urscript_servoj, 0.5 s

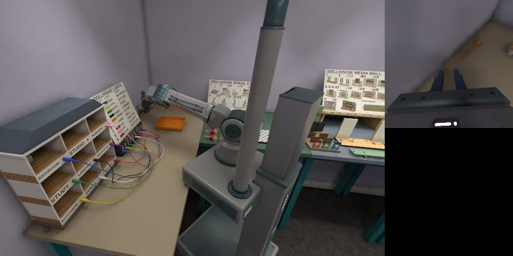R joints -20 77 -49 57 -100 -26 143, 890 -24 849, 69 -9 -72, -13 -99 0, 25. Torso joints 517. Base. Camera -278 612 1426, 61 -62 -49, -71 -71 2
servoj([-0.3475, 1.3378, -0.8577, 0.9885, -1.7421, -0.4494, 2.5042])
rq_move(198)
set_torso([0.517])
set_base([0.000, 0.000, 0.0000])

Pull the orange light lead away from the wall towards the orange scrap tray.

servoj([-0.3487, 1.3972, -0.8863, 0.9119, -1.7686, -0.4527, 2.5935])
set_base([0.000, 0.000, 0.0004])
